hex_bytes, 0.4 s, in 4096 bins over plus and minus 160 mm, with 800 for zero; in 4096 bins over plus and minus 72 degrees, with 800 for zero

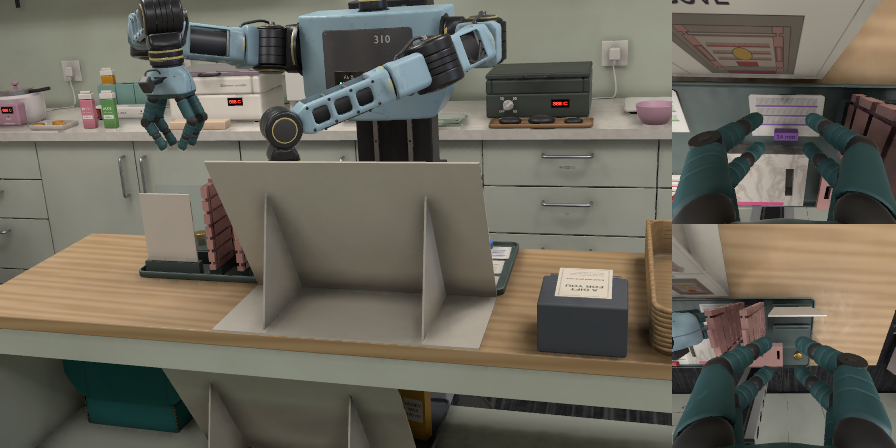R -310 303 1538, 0 100 0, -95 0 30, 23, tips 19 -20 131, 19 20 131, -19 20 131, -19 -20 131. L -115 502 1474, 0 100 0, -96 0 30, 43, tips 19 30 131, 19 -29 131, -19 -29 131, -19 29 131. Base. Camera 555, -2 30 95, 100 7 0

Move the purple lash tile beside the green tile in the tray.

800800800800800800C9C8008008008008008008008008008008008007F682292C8008008009CE800800800800800800800800800800800800800800800
